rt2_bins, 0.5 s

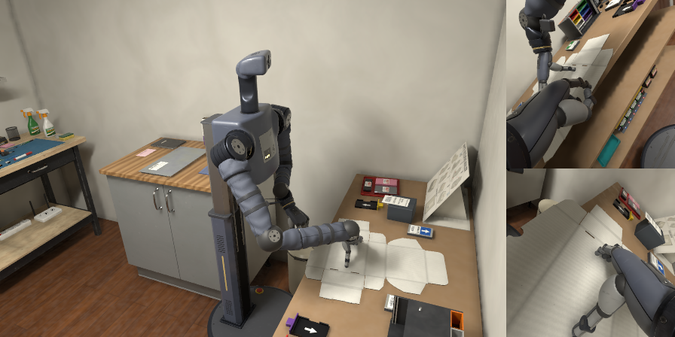R 456 -7 804, 1 1 -100, -12 99 1, 96, tips 11 -28 114, 21 120 115, 1 125 113, -13 122 111, -28 118 92. L 239 -1 832, 12 -7 -99, -87 48 -14, 0, tips 33 -78 95, 29 -110 121, 5 -40 64, -9 -38 58, -22 -37 55. Base. Camera 730 -1289 1789, -43 81 -41, 89 44 -7

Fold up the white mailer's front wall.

0 126 128 127 128 128 128 0 128 127 127 128 128 128 128 127 128 128 128 128 128 128 128 128 128 126 128 127 128 255 128 128 128 128 128 128 128 128 128 128 128 128 128 128 128 128 128 128
